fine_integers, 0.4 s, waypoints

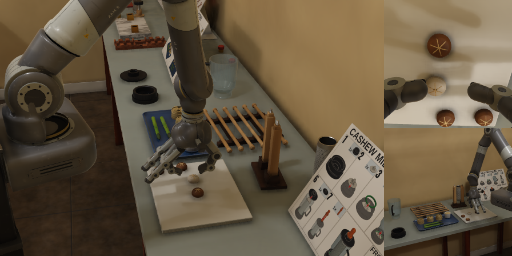R 456 23 868, -3 1 -100, -97 25 3, 46, tips 0 -36 158, 30 125 157, 0 33 160, -30 125 157. Base. Camera -104 -1016 1672, 42 77 -49, 88 -48 0
45580,2316,86759,19128,-24755,-450,4575,0,-3584,15827,3034,12462,15689,0,3321,16020,-3034,12503,15659,0,0,0

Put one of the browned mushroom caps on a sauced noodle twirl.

45968,-1647,86153,19074,-24758,-404,4587,0,-3596,15866,3034,12388,15761,0,3331,16010,-3034,12510,15652,13,0,-1
